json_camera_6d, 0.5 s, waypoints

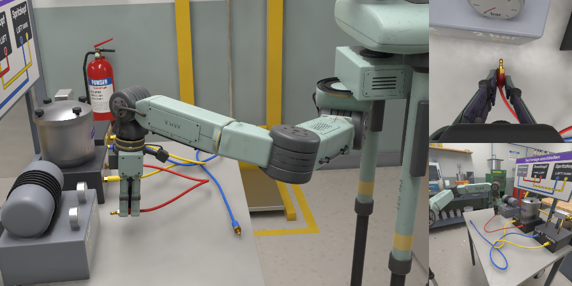R -195 145 1211, -7 93 36, -20 -37 91, 15. Base. Camera 1503, -3 -92 -38
{"arm": {"position": [-0.195, 0.145, 1.211], "rotation": [-0.977, 0.006, -0.212, -0.199, -0.369, 0.908], "gripper": 0.015}, "base": [0.000, 0.000, 0.000]}

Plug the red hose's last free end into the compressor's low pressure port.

{"arm": {"position": [-0.212, 0.151, 1.197], "rotation": [-0.990, -0.027, -0.138, -0.118, -0.370, 0.922], "gripper": 0.000}, "base": [0.000, 0.000, 0.000]}
